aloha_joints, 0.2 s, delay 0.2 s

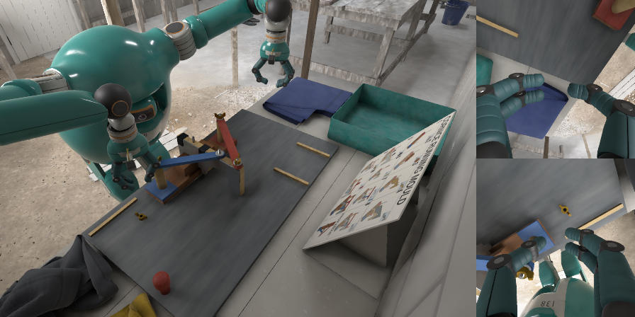R joints 133 87 -92 139 -71 80 17, 346 -205 136, -3 0 -100, -50 -87 2, 26, tips 0 -22 145, 12 21 147, -12 21 147. L joints 113 96 -65 117 -69 98 -109, 428 305 203, 0 -1 -100, -94 -35 1, 28, tips 0 24 129, 12 -22 131, -12 -22 131. Torso joints 377. Base. Camera 871 -473 686, -45 59 -67, 81 59 -2
[1.977, 1.667, -1.132, 2.042, -1.203, 1.709, -1.901, 0.22, 0.000, 0.024, 0.129, 0.012, -0.022, 0.131, -0.012, -0.022, 0.131, 2.325, 1.523, -1.610, 2.428, -1.237, 1.399, 0.292, 0.20, 0.000, -0.022, 0.145, 0.012, 0.021, 0.147, -0.012, 0.021, 0.147, 0.377, 0.000, 0.000, 0.000]

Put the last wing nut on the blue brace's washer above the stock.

[1.978, 1.668, -1.131, 2.042, -1.203, 1.710, -1.901, 0.23, 0.000, 0.023, 0.129, 0.012, -0.022, 0.131, -0.012, -0.022, 0.131, 2.186, 1.584, -1.619, 2.458, -1.383, 1.346, -0.356, 0.20, 0.000, -0.022, 0.145, 0.012, 0.021, 0.147, -0.012, 0.021, 0.146, 0.376, 0.000, 0.000, 0.000]
